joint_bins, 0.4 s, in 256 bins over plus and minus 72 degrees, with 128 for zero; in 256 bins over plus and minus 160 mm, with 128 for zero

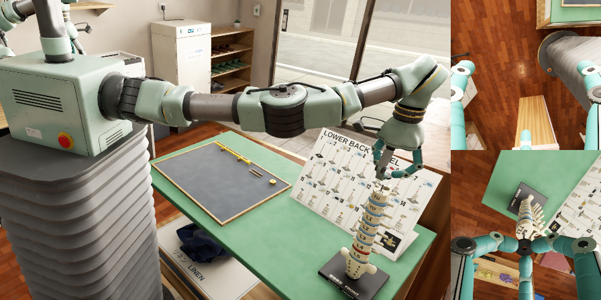R joints 55 102 -42 42 133 -132 19, 132 -822 367, 1 1 -100, 89 -46 0, 19, tips 0 -20 133, 14 8 133, -15 8 133. L joints 113 61 -75 122 -119 146 -80, 344 292 454, 0 0 -100, 0 -100 0, 142, tips 0 82 147, 71 -41 147, -71 -41 147. Torso joints 443. Base. Camera -592 -663 778, 82 28 -49, 34 -94 3

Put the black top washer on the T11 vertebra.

127 128 129 127 128 128 128 8 128 128 128 128 128 128 128 128 128 128 128 128 128 128 128 128 255 128 128 128 128 128 128 128 128 128 128 128 128 128
